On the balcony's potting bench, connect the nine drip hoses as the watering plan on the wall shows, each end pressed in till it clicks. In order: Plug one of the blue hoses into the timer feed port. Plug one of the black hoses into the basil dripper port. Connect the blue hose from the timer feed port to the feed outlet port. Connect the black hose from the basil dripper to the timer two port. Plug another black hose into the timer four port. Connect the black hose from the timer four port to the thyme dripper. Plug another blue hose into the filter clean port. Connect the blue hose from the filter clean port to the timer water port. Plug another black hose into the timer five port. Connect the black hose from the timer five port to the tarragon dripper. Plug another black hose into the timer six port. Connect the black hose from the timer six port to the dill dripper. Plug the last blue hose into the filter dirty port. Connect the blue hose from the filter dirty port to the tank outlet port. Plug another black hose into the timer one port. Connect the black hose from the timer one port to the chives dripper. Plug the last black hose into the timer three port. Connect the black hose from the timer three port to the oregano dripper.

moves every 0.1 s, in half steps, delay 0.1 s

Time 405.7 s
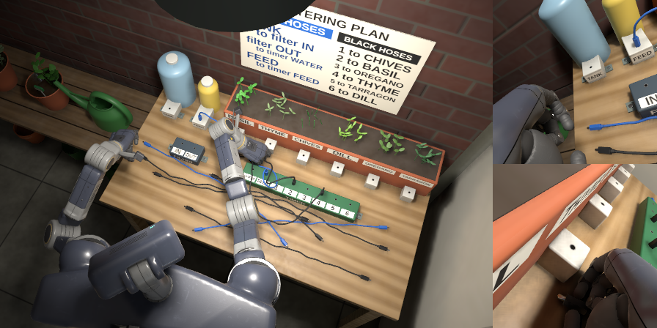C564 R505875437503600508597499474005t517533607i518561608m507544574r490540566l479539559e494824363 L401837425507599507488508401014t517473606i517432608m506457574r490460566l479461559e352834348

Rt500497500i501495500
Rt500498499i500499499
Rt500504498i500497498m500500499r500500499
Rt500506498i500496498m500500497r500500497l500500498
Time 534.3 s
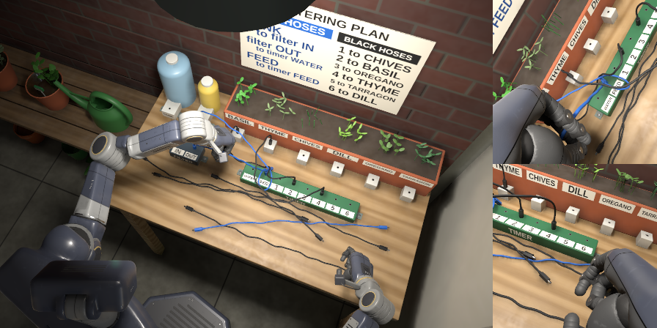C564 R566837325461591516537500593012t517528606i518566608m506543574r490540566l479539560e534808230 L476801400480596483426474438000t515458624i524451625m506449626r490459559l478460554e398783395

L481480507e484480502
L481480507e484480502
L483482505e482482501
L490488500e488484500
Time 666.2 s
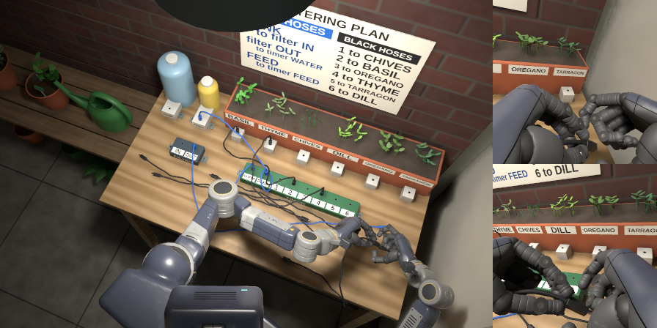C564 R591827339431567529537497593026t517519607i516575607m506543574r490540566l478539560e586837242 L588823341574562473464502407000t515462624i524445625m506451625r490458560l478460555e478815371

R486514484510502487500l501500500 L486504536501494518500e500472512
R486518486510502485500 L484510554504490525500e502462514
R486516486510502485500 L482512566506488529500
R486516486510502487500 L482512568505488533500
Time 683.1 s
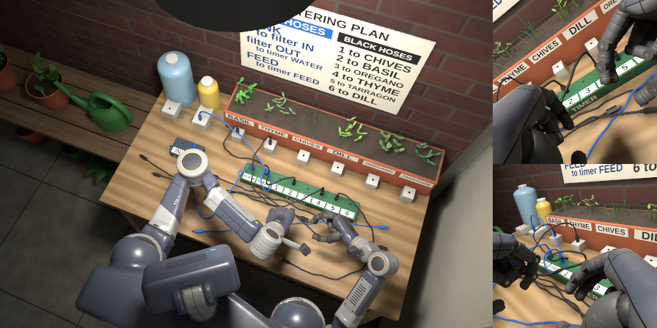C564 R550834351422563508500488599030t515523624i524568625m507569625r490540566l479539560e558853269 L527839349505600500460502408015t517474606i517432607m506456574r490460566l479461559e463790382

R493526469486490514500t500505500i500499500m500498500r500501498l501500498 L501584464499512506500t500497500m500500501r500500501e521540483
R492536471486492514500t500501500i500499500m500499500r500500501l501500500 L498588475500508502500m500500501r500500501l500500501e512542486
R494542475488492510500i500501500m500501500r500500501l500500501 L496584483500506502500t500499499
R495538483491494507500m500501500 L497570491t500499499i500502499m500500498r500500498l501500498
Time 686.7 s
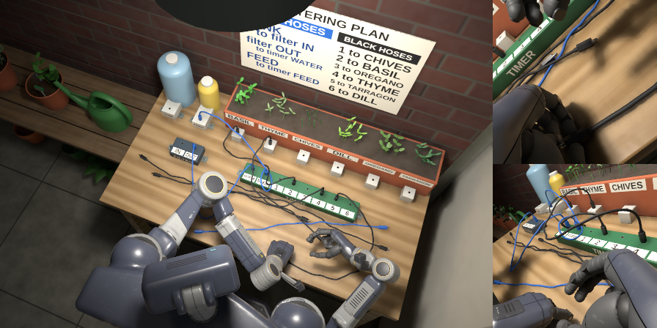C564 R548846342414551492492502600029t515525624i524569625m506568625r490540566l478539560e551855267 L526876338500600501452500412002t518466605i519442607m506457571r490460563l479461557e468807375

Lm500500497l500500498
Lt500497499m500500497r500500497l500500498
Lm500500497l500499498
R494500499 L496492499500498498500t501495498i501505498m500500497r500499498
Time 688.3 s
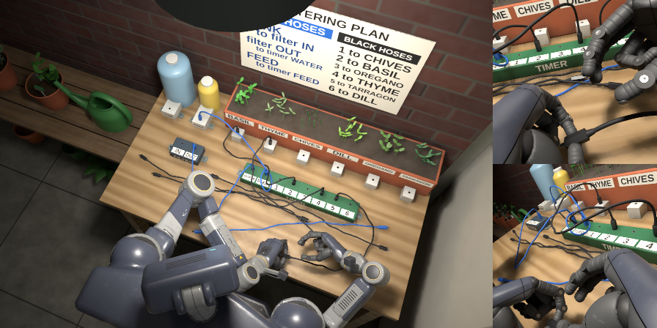C564 R541848340414551492492502600029t515525624i524569625m506568625r490540566l478539560e542858268 L528864338548587496481507402001t517465606i518443608m506455563r490457556l478458551e458813378

R484502496 L498496500494486475500e473544490
R486502496 L498496500496486475500e466556485
R486502496 L498496498496486475500e465556480
R487502494 L498498498494486475500e465552478
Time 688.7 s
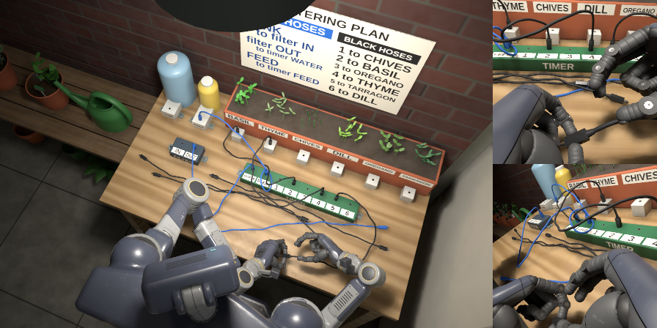C564 R538849339414551492492502600029t515525624i524569625m506568625r490540566l478539560e539859268 L528863338564576499492505400001t517465606i518443608m506455563r490457556l478458551e453822376

R485504494 L498498498494486475500e463550476
R484504496 L498498498495488477500e465548474
R486502496 L496498497497490481500e468542473
R490500497 L498498498496492487500e475530478
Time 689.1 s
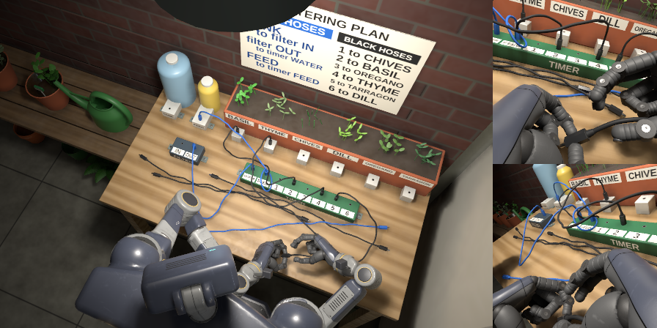C564 R535850338414551492492502600029t515525624i524569625m506568625r490540566l478539560e534860269 L529862338577564503503502400001t517465606i518443608m506455563r490457556l478458551e445833370

R494500499
L498500498500500498500
hold
R498498498500502498500 L498498500
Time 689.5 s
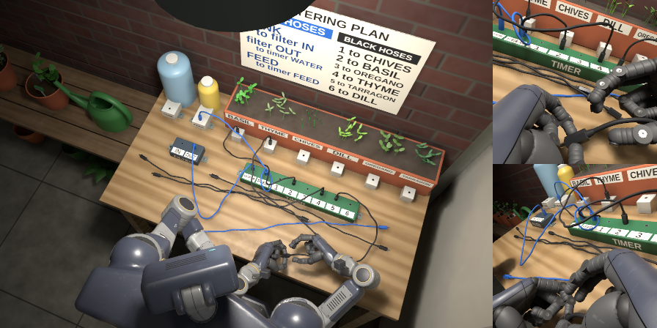C564 R534850338414551492492502600029t515525624i524569625m506568625r490540566l478539560e532860269 L529862338579561504505500400001t517465606i518443608m506455563r490457556l478458551e442837367

hold
R498500498500500500500
R496506497t500502500m500499500
R492516497t500506499i499497500m500497499r500500499l501500499
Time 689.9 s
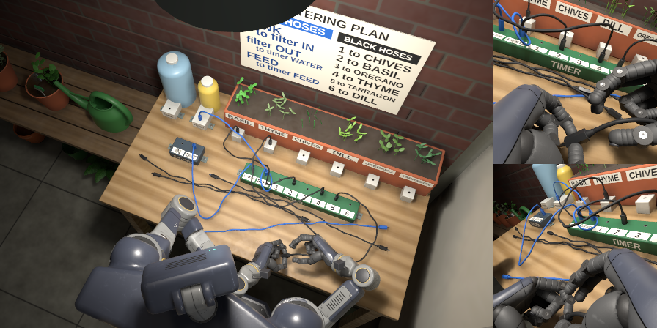C564 R534850338415552493493502600029t515525624i524569625m506568625r490540566l478539560e532860270 L529862338579561504505500400001t517465606i518443608m506455563r490457556l478458551e442837367

R488524496t500501500i500499500m500499500r499500500l501500500
R486526496t500505499i500497499m500497499r500500499l500500499
R490520497t500501500i500498500m500498500r500500501l500500501
Rt500502500m500499500r501500500l500501500 Lt502494498
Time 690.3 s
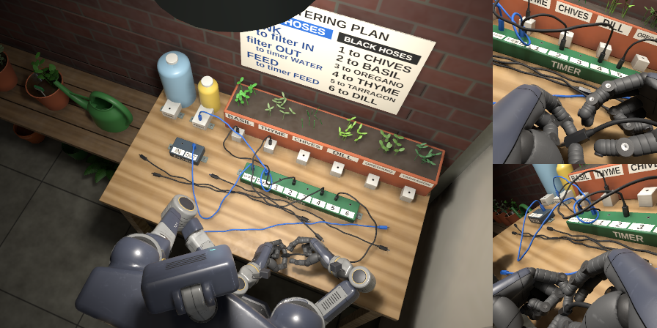C564 R532855338415551493493502600022t515529624i524566625m506566625r490540566l479539559e525860271 L529862338579561504505500400001t517465606i518443608m506455563r490457556l478458551e442837367

Rt500506499i500497500m500498500r500500498l500501498
Rt499500500i501500500m500500501r499500500l501500500
Rt500504499i500498499m500497499r500500499l500500499
Rt500496501i500501500m500501500r500500501l500499501
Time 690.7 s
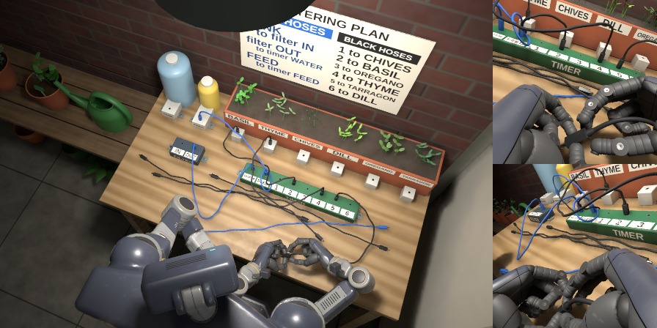C564 R532856337415552493493502600017t515532623i524564625m506564625r490540565l479539559e524860272 L529862338579561504505500400001t518465606i518443608m506455563r490457556l478458551e442837367

hold
Rr500500501
hold
hold
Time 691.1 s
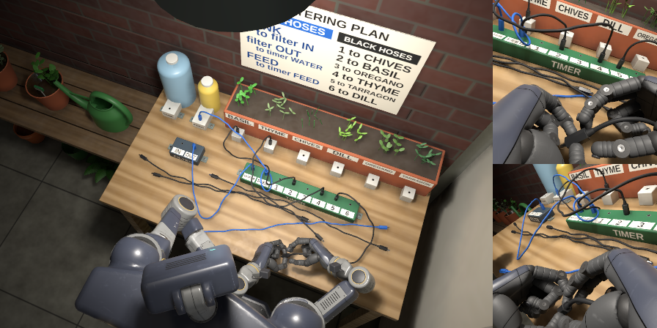C564 R532856338415552493493502600021t515529624i524565625m506565625r490540566l478539559e524860272 L529862338579561504505500400001t518465606i518443608m506455563r490457556l478458551e442837367

hold
hold
hold
hold
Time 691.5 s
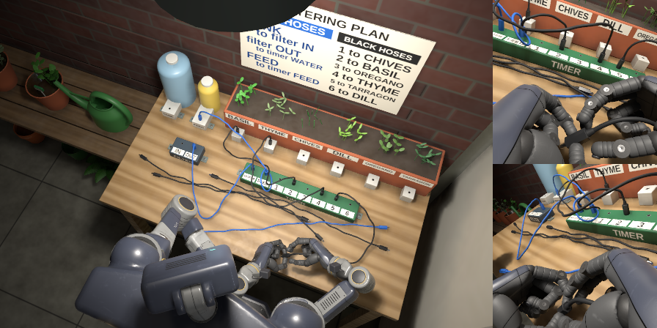C564 R532856338415552493493502600021t515529624i524565625m506565625r490540566l478539559e524860272 L529862338579561504505500400001t518465606i518443608m506455563r490457556l478458551e442837367

hold
R496500499
hold
R496498499
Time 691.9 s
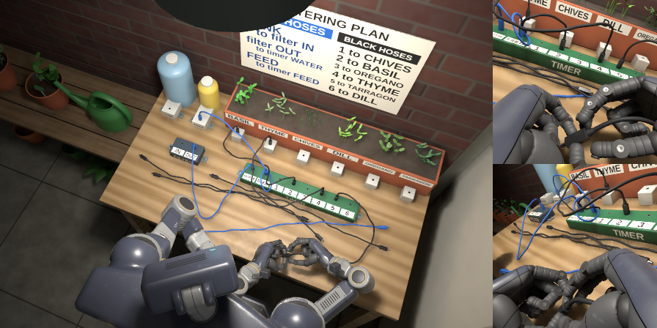C564 R532856338415552493493502600021t515529624i524565625m506565625r490540566l478539559e524860272 L529862338579561504505500400001t518465606i518443608m506455563r490457556l478458551e442837367

hold
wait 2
Rt500505500i500496500m500496500
hold
Rt500505500i500496500m500496500
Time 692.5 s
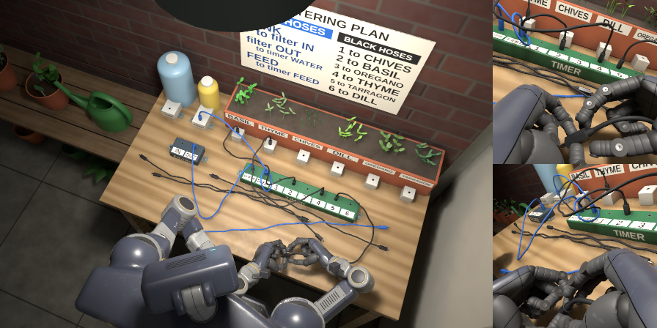C564 R532856338415552493493502600017t515531624i524563625m506563625r490540566l478539559e524860272 L529862338579561504505500400001t518465606i518443608m506455563r490457556l478458551e442837367

Rt500504500i500496500m500496500
Rt500504500i500496500m500496500
Rt500504500i500496500m500496500
Rt500502500i500496500m500496500
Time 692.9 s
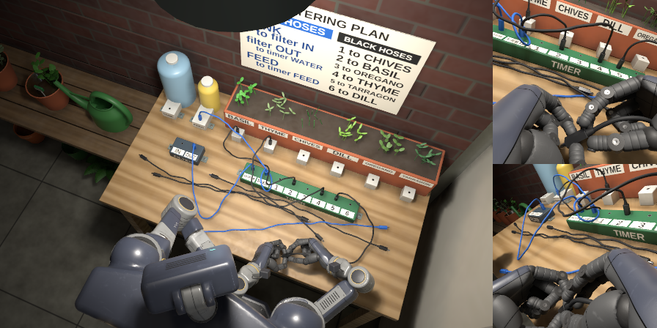C564 R532856338415552493493502600007t515536624i524558625m506558625r490540566l478539559e524860272 L529862338579561504505500400001t518465606i518443608m506455563r490457556l478458551e442837367

Rt500499500i500501500m500496500
Rm500495500
Rm500495500
Rt500506499i499497500m500499499
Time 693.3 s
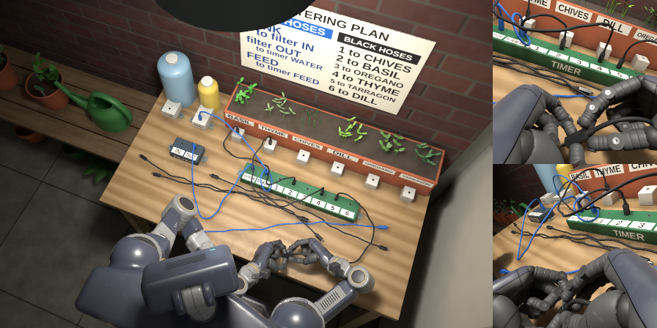C564 R532856338415552493493502600007t515535625i524558625m507554626r490540566l478539559e524860272 L529862338579561504505500400001t518465606i519443608m506455563r490457556l478458551e442837367

Rt500507498i499496499r500500498l501501498
Rm500500498r500500497
Ri500496499m500498499l501500497
Rr500500497l500500498
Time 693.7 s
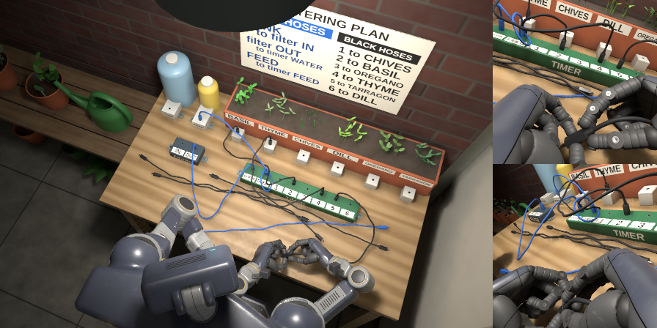C564 R532856338415552493493502600004t515537624i524557625m507554625r490540564l479540557e524860272 L529862338579561504505500400001t518465606i519443608m506455563r490457556l478458551e442837367

Rt500504499r500501498l500500498
Rt500505499i499497499r500501498
Rt500506499r500501498l500501498 Lt501497499i501504498
Lt501500500i500501500
Rt500505498 Lt500502500i500499500
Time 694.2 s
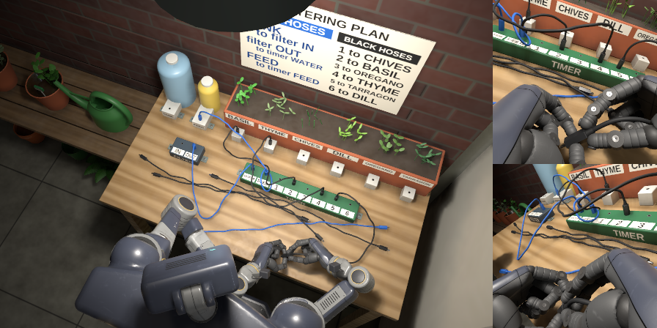C564 R532855338415552493493502600002t515538624i524556625m507554625r490541560l479540554e524860272 L529862338579561504505500400002t518466606i519443608m506455563r490457556l478458551e442837367

Lt500503500i500497500
Lt500504501i499496500
Rt500503499 Lt500507500i499491499m500501503r500501502l500501501
Rl500500501 Lt499514502i498485500m500501507r500503503l501503503
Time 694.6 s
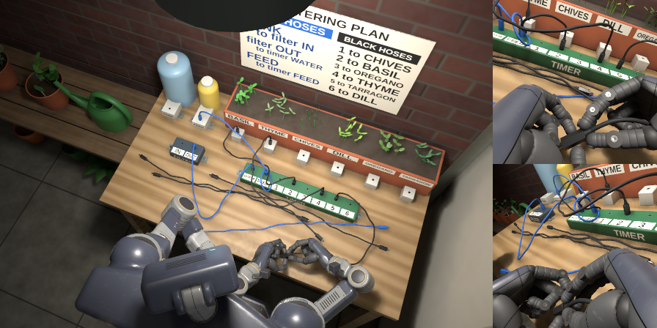C564 R532856338415552493492502600000t515540623i524556625m507553624r490541560l479540554e524860272 L529862338580561504505500400008t518470607i518439608m506455563r490457556l478458551e442837367

Lt499511501m500502507r500502506l500501504
Lt499507499m500501507r500501504l501501503
Lm500500503r500500503l500499504
Li500499500m500500503r500500502l501501504
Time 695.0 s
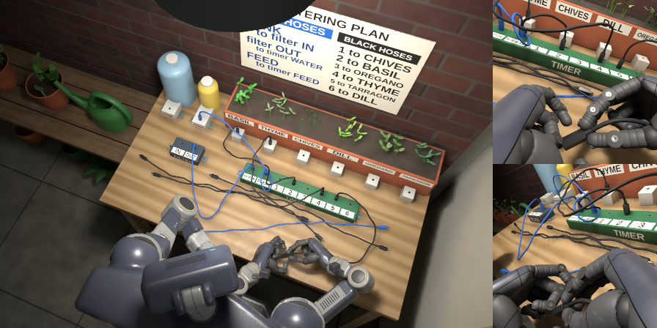C564 R532856338415552493493502600000t514539624i524556625m507552624r490541560l478540555e524860272 L529862338579561504505500400025t517482607i516426608m506457571r490460561l478460555e442837367

Lm500500504r500500502l501501504
Lm500499504r500500502
Lm500499504r500500502
L494498499r500500502
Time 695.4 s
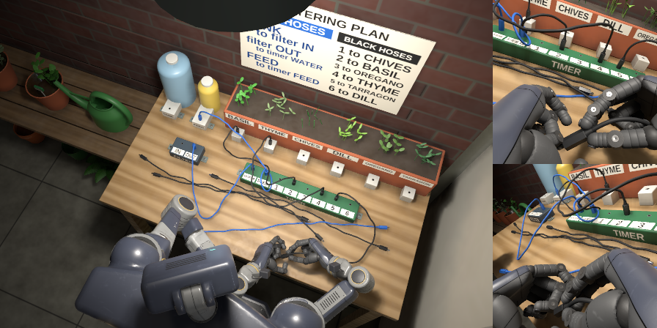C564 R532856338415552493493502600000t515539624i524556625m507552624r490541560l478540555e524860272 L529862338579561504505500400026t517482606i516425608m506456575r490460564l479461559e442837368

R498496498 L484492498e484508498
R500494498 L480482501m499500500e473514494
R503492496 L481472507502500502500m500500498e469514493
R515482492498506498500 L489466517503502505500e473512494
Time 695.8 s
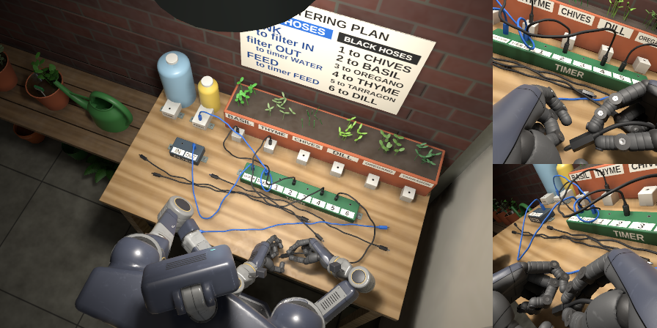C564 R532855337415552493492502600000t514539624i524556625m507552624r490541560l478540555e525860271 L525858339579561504505501400026t517482606i516425608m506456576r490460565l479461559e437839366

R537468483495512495500 L501462522505502505500e484504500
R557456474493518493500 L508460526507504505500e497494508
R570446466491522493500 L510460526507504505500e506486515
R574440463489524492500 L510460526505502505500e510482516
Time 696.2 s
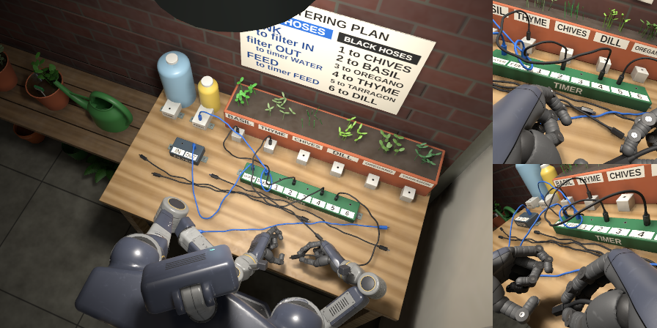C564 R542847334417555500503506600000t514539624i524556625m507552624r490541560l478540555e532860269 L526851344577564505503505400026t517482606i516425608m506456575r490460565l479461559e435839367

R576438465489524490500e585474460 L510458526505502505500e512480516
R576438465491524491500e585468460 L510458528505502505500e511478518
R576438465491526491500e580464464 L510460528505502505500
R577442471489528490500 L510460528507504507500
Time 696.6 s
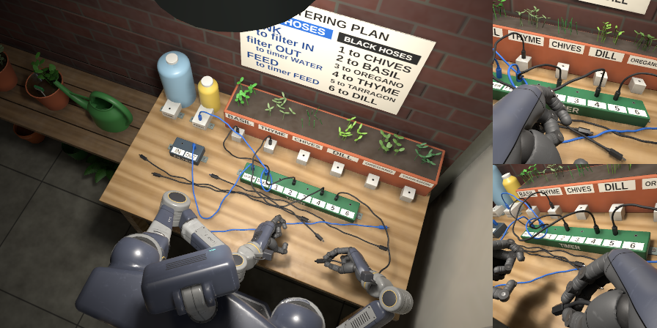C564 R560834327422562511523513597000t514539624i524556625m507552624r490541560l478540555e550855261 L528842350574567506501509400026t517482606i516425608m506456575r490460566l479461559e438835370

R578448478488530488500 L512460528507504507500
R577458485488530488500 L516464529507502507500
R572468495488530488500 L522468528509504507500
R568480502488532488500 L526470526509504507500
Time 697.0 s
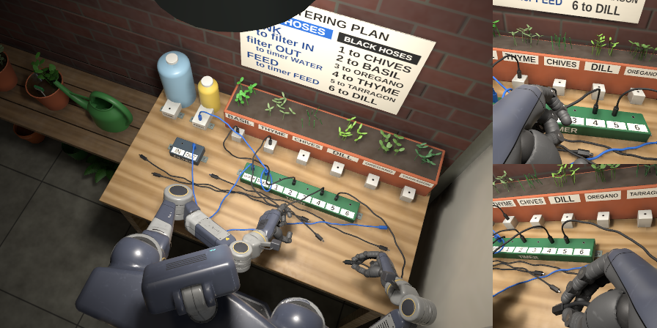C564 R578824323431570521546518587000t514539624i524556625m507552624r490541560l478540555e566845256 L532834357570571508497514401026t517482606i516425608m506456575r490460566l479461559e441830374

R563488510488532488500 L530474527509504509500e526464518
R560494515488532488500 L535480526511506510500
R560496517488532486500e529472494 L539484524511506510500
R558498519488532486500 L541490520510506512500
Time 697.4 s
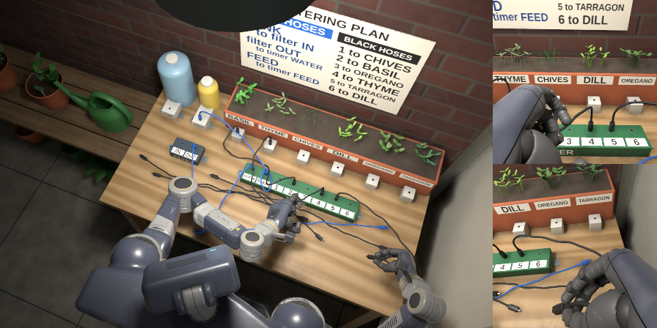C564 R594822327445578530567521571000t514539624i524556625m507552624r490541560l478541555e574839254 L540830363565576511492521403026t517482606i516425608m506456575r490460566l479461559e446823378

R559498521486532486500 L544496517510506512500
R558502531486532486500 L544500517511504510500
R558506545488532488500 L544504515513504510500e533474499
R555512561490532488500 L543506513513506510500e531474499
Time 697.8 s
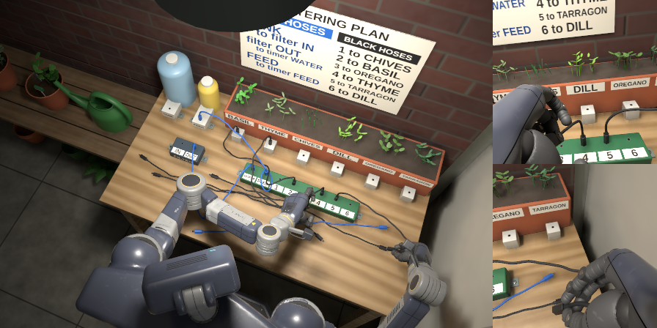C564 R608823333460586533584519551000t514539624i524556625m507552624r490541560l478541555e581832256 L550829368558580514486527405026t517482606i516425608m506456575r490460566l479461559e454817378

R549518574490530486500 L543508513511506510500e531480495
R544522586490526488500 L543512513511506510500e532484491
R539524591489522490500 L543514511511506510500e532484489
R534526592491522491500 L543516509509504509500e532486487
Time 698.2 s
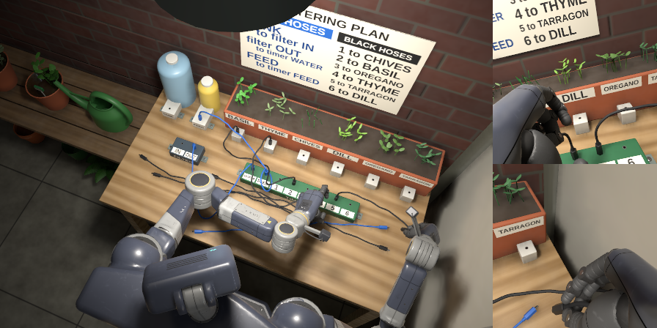C564 R620827351475591532594515530000t514539624i524556625m507552624r490541560l478541555e588827266 L560832371552583519479534408026t517482606i516425608m506456575r490460566l479461559e461813377

R534526592493522491500 L542518506509504509500e533490485
R532526592493520491500 L540522504509506509500e531494482
R532526592491520491500 L540524504509506507500e531492482
R532526592491522491500 L538524504509504507500
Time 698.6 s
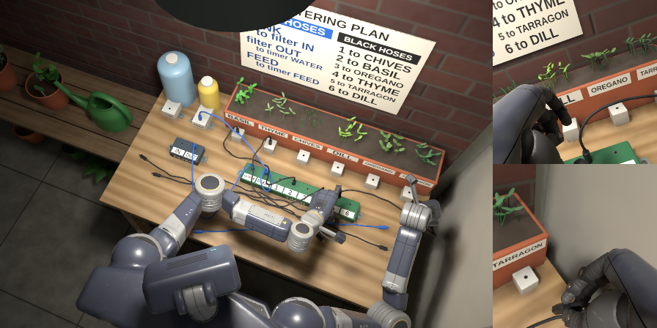C564 R629833371485594529598511514000t514539624i524556625m507552624r490541560l478540555e592820282 L570837373546586522473538412026t517482606i516425608m506456575r490460566l479461559e468810374

R532528592493520491500 L534526503509504507500
R528534581493518491500 L530528501507504507500
R521546562495514493500e481478570 L526526500507502505500
R512552540497510495500e483488546 L520520499505502505500
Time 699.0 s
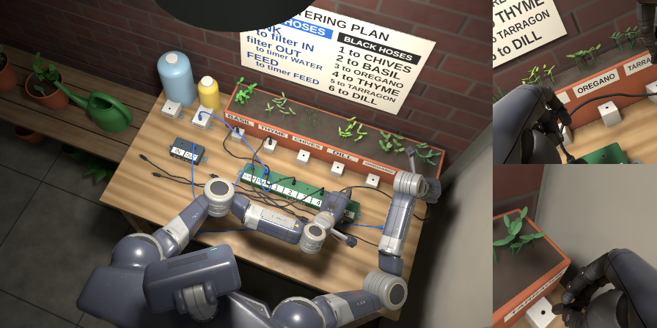C564 R636841390495597525600505500000t514539624i524556625m507552624r490541560l478540555e590813302 L578844374541587526468541415026t517482606i516425608m506456575r490460566l479461559e474809369

R505550517 L515516496504502503500
R499538504 L509510497
L500502498502500500500
hold
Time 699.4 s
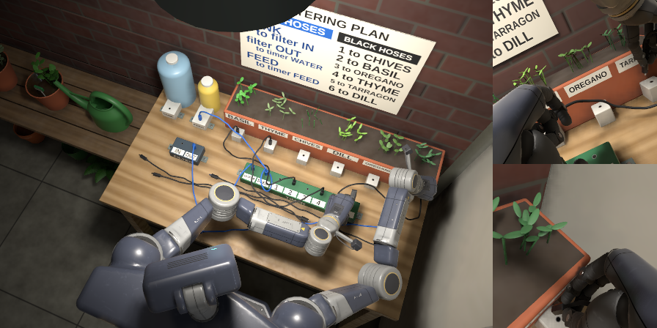C564 R638850394497597524600504496000t514539624i524556625m507552624r490541560l478540555e588813308 L581847374540587528466543416026t517482606i516425608m506456575r490460566l479461559e478810366

R494498497
hold
L498498500
hold
hold
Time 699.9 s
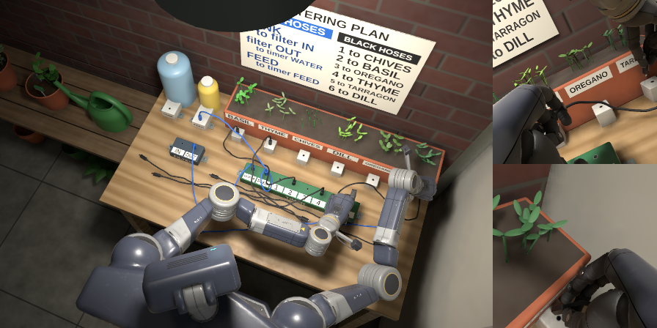C564 R638850394497597524600504496000t514539624i524556625m507552624r490541560l478540555e588813308 L581847375539587529466543416026t517482606i516425608m506456575r490460566l479461559e478809366

R497500495496500497500
R495502491493500495500
R493504491493500493500
R493504491493500493500
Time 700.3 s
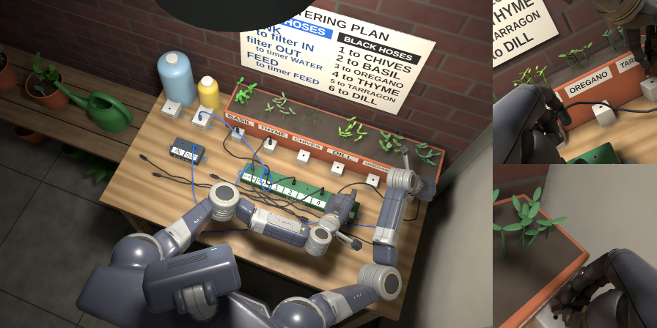C564 R638851393500598521600501496000t514539624i524556625m507552624r490541560l478540555e587813308 L581847375539587529466543416026t517482606i516425608m506456575r490460566l479461559e478809366

R494504489491500495500
R495502491493500495500
R497500495496500497500
R496498497
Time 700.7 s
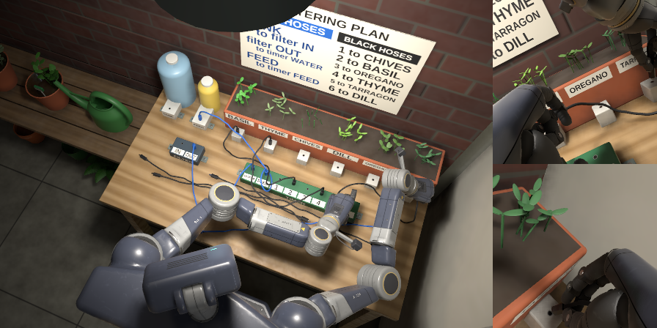C564 R637852391504599516600497496000t514539624i524556625m507552624r490541560l478540555e587814308 L581847375539587529466543416026t517482606i516425608m506456575r490460566l479461559e478809366

hold
hold
R496500499
R494504501
R494506501
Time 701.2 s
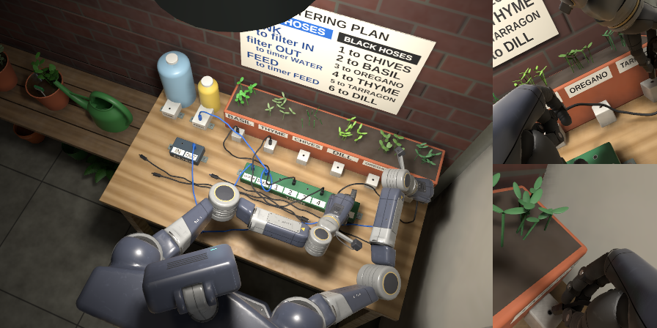C564 R637853391504599516600497496000t514539624i524556625m507552624r490541560l478540555e587814308 L581847375539587529466543416026t517482606i516425608m506456575r490460566l479461559e478809366

R498508502
hold
hold
hold
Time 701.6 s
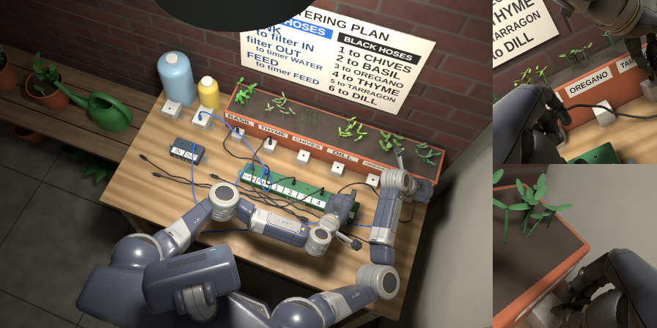C564 R637854392504599516600497496000t514539624i524555625m507552624r490541560l478540555e587814309 L581847374539587529466543416026t517482606i516425608m506456575r490460566l479461559e478809366

hold
hold
R498502502
R497502504
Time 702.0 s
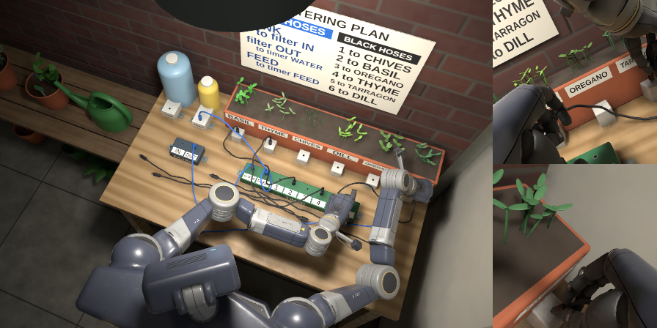C564 R637854392504599516600497496000t514539624i524555625m507552624r490541560l478540555e587814309 L581847374539587529466543416026t517482606i516425608m506456575r490460566l479461559e478809366

R497504504
R499506504
R499506504
R497506506
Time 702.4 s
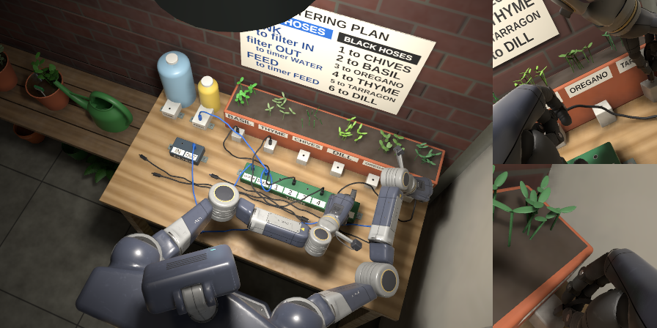C564 R637854393504599516600497496000t514539623i524555625m507552624r490541560l478540555e586814310 L581847374539587529466543416026t517482606i516425608m506456575r490460566l479461559e478809366

R497508504
hold
hold
hold
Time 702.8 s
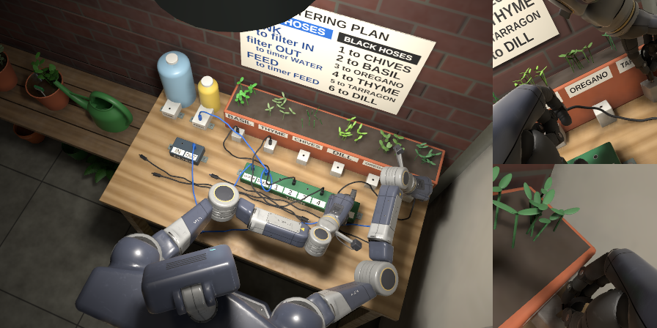C564 R637854394504599516600497496000t515539624i524556625m507552624r490541560l478540555e586813311 L581847374539587529466543416026t517482606i516425608m506456575r490460566l479461559e478809366

R499526496t501505499
R499544496i499497499m500499500r499501499l501500499
R499542494t501506499l500500498
Rr500501498
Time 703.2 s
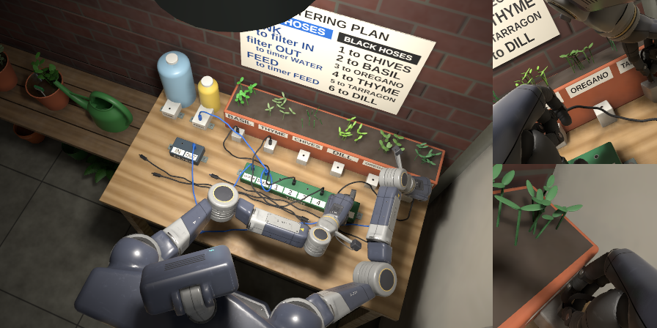C564 R637855394505598517600495497000t515540623i524557625m507552624r490542560l479541554e585814311 L580846374540587529466543416026t517482606i516425608m506456575r490460566l479461559e478809366

hold
R503538492495502503500
hold
hold
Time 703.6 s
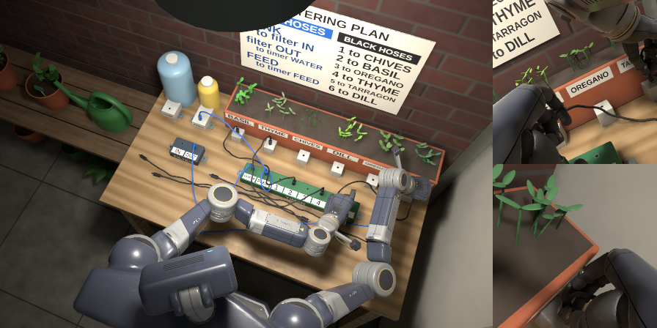C564 R637855394505598517600495497000t515540624i524557626m506552624r490542558l478540553e585814311 L580846374540587529466543416026t517482606i516425608m506456575r490460566l479461559e478809366

R502538488
R502536486
Ri499493498l501501499
hold
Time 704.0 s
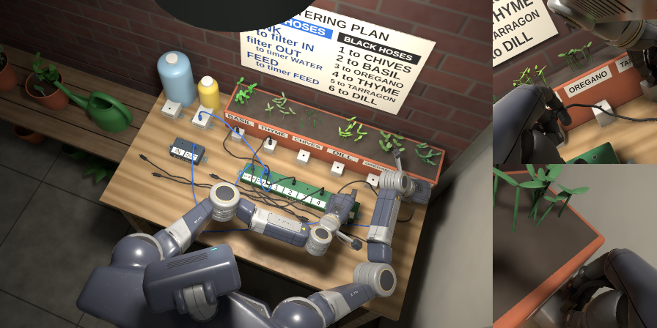C564 R638860393504599516600497496002t513538624i524558626m507551624r490542558l478541553e585816310 L581847375539587529466543416026t517482606i516425608m506456575r490460566l479461559e478810366

hold
hold
hold
R497488495
